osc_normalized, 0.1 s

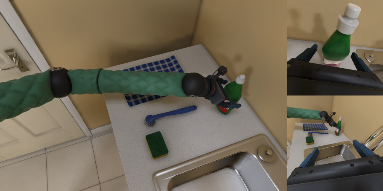R 793 -86 249, 47 83 -28, 85 -35 39, 110. L 1072 331 115, 86 -12 -51, -14 -99 0, 110. Camera 607 24 758, 17 54 -83, 95 -32 -2

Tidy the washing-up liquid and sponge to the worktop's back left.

[-0.005, 0.009, 0.006, 0.000, 0.000, 0.000, -1.00, 0.023, -0.004, -0.015, 0.000, 0.000, 0.000, -1.00]
